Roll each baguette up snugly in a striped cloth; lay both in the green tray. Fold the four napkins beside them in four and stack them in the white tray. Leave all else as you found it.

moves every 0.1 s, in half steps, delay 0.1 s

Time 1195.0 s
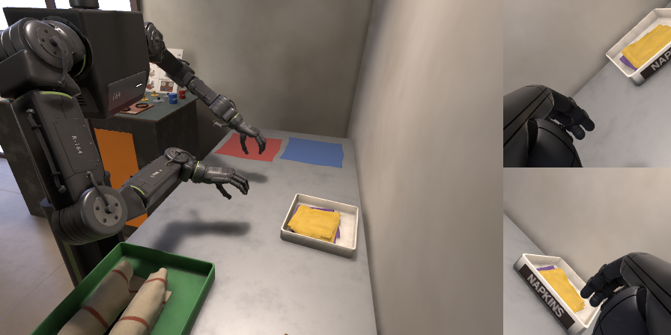C528 R491617428550587502587450500043t512511605i517567605m503567605r490567602l476569592e427583354 L505613491521598493408522531042t513488604i518433606m504433606r489432602l477430592e426553556

R472518572503520534500e443548624 L493532552503500506500
R473518570503520534500e430540635 L492532549503500506500
R475518566503520534500e424528641 L492530549503500506500
R476518556502518529500e429516632 L493528540501500505500
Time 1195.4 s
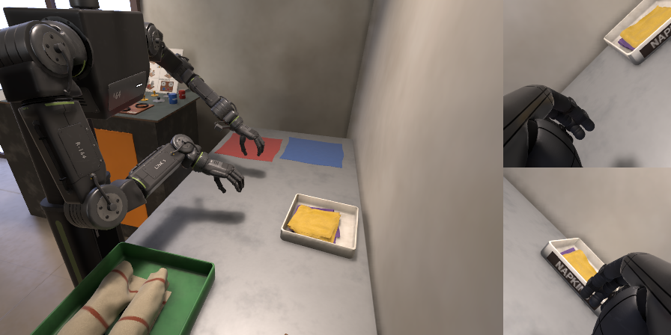C528 R487621440532595499594468489043t512511605i517567605m503567605r490567602l476569592e418592374 L504619500517598495407518532042t513488604i518433606m504433606r489432602l477430592e425549558

R480514546502514524500e443504613 L493522535501500505500
R485510533500510519500e460498583 L495516525
R490506522500506512500e475496557 L495510516
R493502512500504507500
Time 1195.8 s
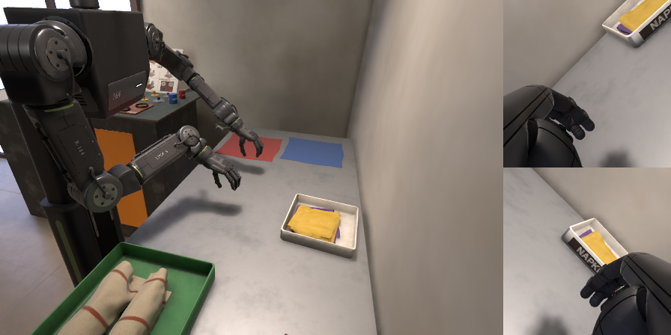C528 R483624449517599497597483480043t512511605i517567605m503567605r490567602l476569592e408594393 L503623507514599495406515532042t513488604i518433606m504433606r489432602l477430592e425547559

hold
hold
hold
hold
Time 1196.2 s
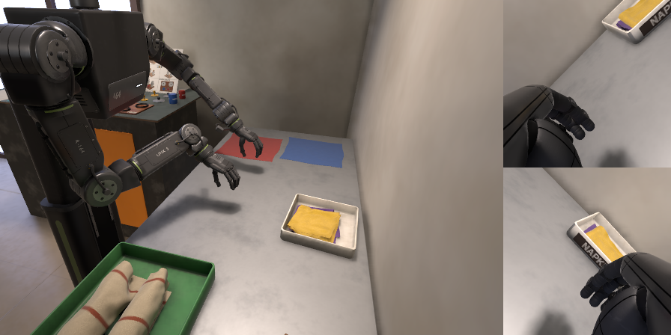C528 R482624450513599497597486478043t512511605i517567605m503567605r490567602l476569592e406593397 L503624508514599495406514532042t513488604i518433606m504433606r489432602l477430592e425547559

hold
hold
hold
L498498496
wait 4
B500504500
L498500499 B501511501
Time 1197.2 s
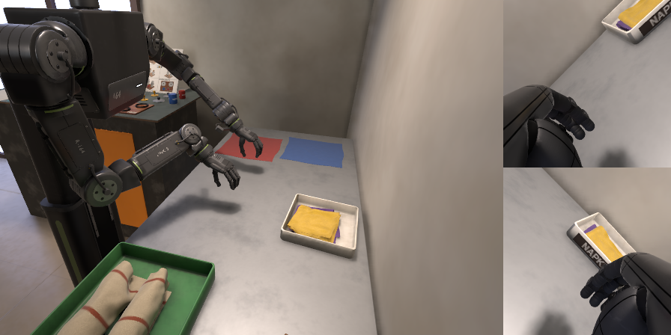C528 R482624450513599497597486478043t512511605i517567605m503567605r490567602l476569592e406593398 L503624508514599495406514532042t513488604i518433606m504433606r489432602l477430592e425547559

L499500502 B501520502
B501528503
B501535504
B502541505
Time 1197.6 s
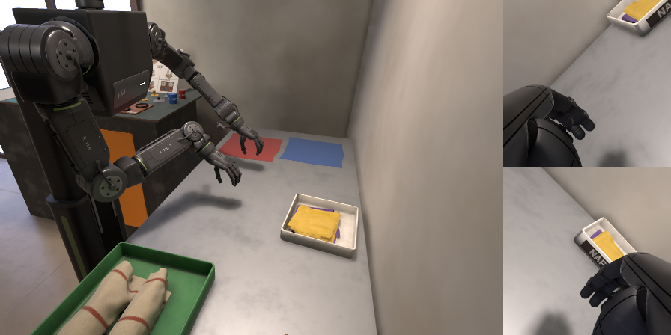C528 R484624458513599498597486479043t512511605i517567605m503567605r490567602l476569592e407593405 L503624516514599496406514531042t513488604i518433606m504433606r489432602l477430592e426547567

B502547506
R498500499 B503552506
B503556506
B503558506
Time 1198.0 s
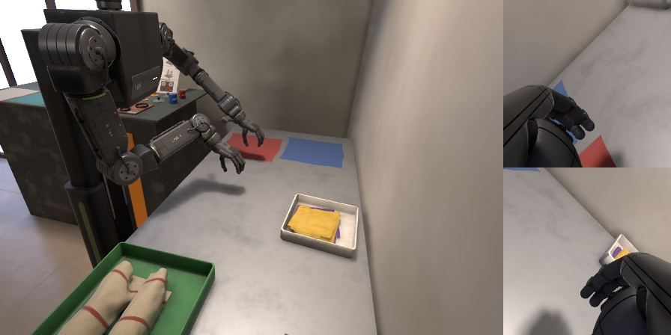C528 R486624480513599498597486480043t512511605i517567605m503567605r490567602l476569592e411593425 L505624537514599496406514530042t513488604i518433606m504433606r489432602l477430592e427547588

B502559507
B502559507
B503559506
B503557506
